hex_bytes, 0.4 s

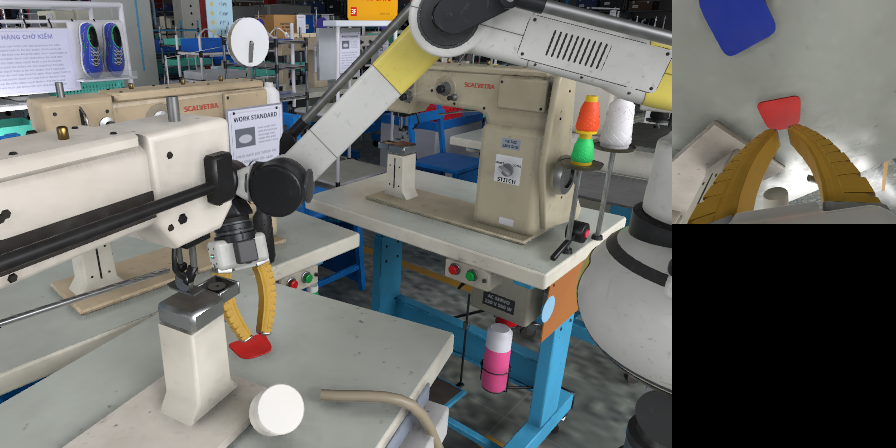R -137 484 752, 18 94 -29, 85 0 52, 15. Camera 1308, 0 36 93, 100 0 0

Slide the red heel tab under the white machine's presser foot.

80B805814800800800DF1
